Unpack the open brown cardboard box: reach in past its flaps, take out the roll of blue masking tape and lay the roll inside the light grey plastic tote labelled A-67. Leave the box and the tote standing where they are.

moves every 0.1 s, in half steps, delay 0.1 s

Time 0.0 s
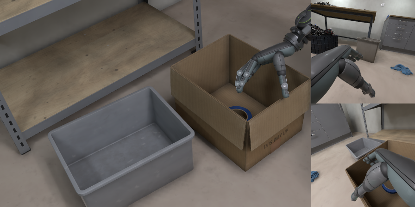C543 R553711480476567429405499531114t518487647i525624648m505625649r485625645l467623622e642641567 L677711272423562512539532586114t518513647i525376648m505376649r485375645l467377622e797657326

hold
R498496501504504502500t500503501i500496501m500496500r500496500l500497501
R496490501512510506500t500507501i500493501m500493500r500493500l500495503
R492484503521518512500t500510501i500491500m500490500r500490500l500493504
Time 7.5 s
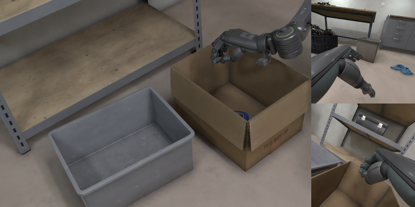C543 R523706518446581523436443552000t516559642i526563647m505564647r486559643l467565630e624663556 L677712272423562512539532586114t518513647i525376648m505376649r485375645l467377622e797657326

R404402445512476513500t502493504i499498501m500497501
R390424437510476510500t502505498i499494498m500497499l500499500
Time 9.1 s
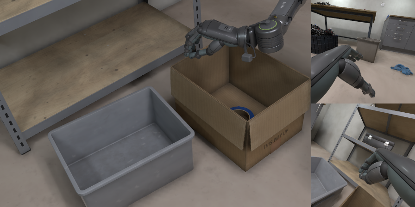C543 R504691507436574520436434539002t517548647i526568650m505567649r485565645l466569631e607661554 L677712272423562512539532586114t518513647i525376648m505376649r485375645l467377622e797657326

R577618530484528492500t501485500i499513499m500515499l501511500
R577622530484528485500r500508499l501508499
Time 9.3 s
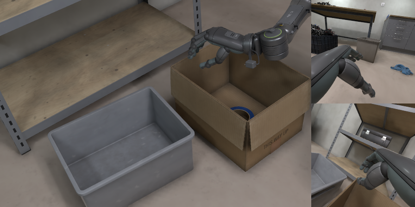C543 R509700509437575521438436546035t517528648i526582650m505580650r485582645l466583631e616669551 L677712272423562512539532586114t518513647i525376648m505376649r485375645l467377622e797657326

R574622529482528479500
R569618528480526473500
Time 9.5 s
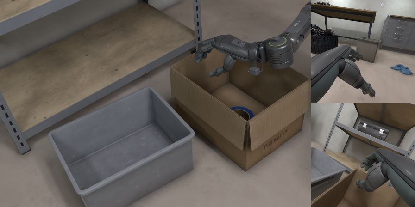C543 R515709512441578522440440553047t518523648i525588649m505588649r485585645l467588631e623675547 L677712272423562512539532586114t518513647i525376648m505376649r485375645l467377622e797657326

R565614526476524468500r500501500
R556604525477522462500l500501500
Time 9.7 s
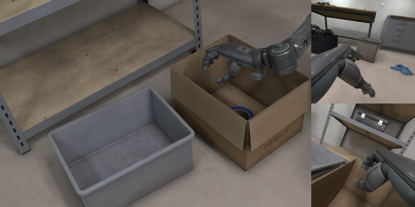C543 R521719514448582522441446560048t518523648i525588649m505589649r485589644l467591630e628679544 L677712272423562512539532586114t518513647i525376648m505376649r485375645l467377622e797657326

R548594521476520461500
R537584520476518458500
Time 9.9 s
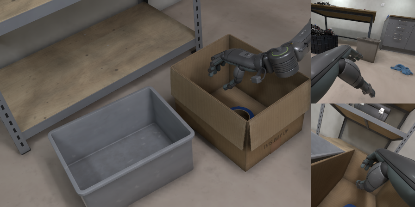C543 R526728516457588519440456567048t518523648i525588649m505589649r485589645l467591630e630680543 L677712272423562512539532586114t518513647i525376648m505376649r485375645l467377622e797657326

R530576517476516455500
R525570516476512455500
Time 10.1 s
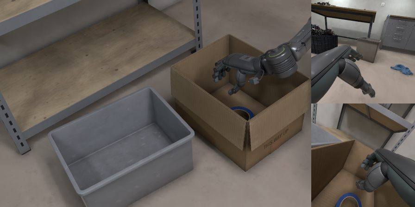C543 R530735517467593515440467573048t518523648i525588649m505589649r485589645l467592630e629679544 L677712272423562512539532586114t518513647i525376648m505376649r485375645l467377622e797657326

R521566514476510455500
R517564512478510457500
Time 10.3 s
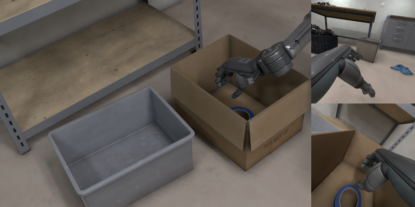C543 R533742518479597510439479577048t518523648i525588649m505589649r485589645l467592630e626677545 L677712272423562512539532586114t518513647i525376648m505376649r485375645l467377622e797657326

R511564512479508458500
R507560510482506466500
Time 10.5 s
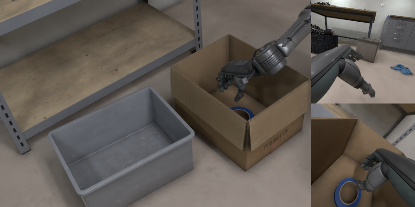C543 R535747519490599505440491579048t518523648i525588649m505589649r485589645l467592630e622675547 L677712272423562512539532586114t518513647i525376648m505376649r485375645l467377622e797657326

R505554506485506474500
R502538503490504483500
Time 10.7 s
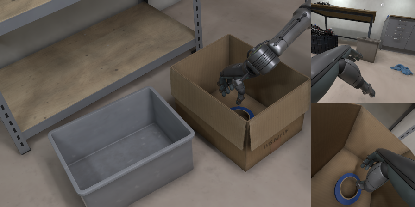C543 R536752520501600499441501581048t518523648i525588649m505589649r485589645l467592630e618674547 L677712272423562512539532586114t518513647i525376648m505376649r485375645l467377622e797657326

R501520502
R500508500499500496500
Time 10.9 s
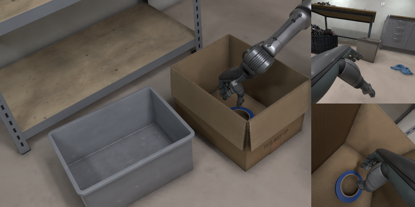C543 R536756520507600496442507581048t518523648i525588649m505589649r485589645l467592630e616674547 L677712272423562512539532586114t518513647i525376648m505376649r485375645l467377622e797657326

hold
hold
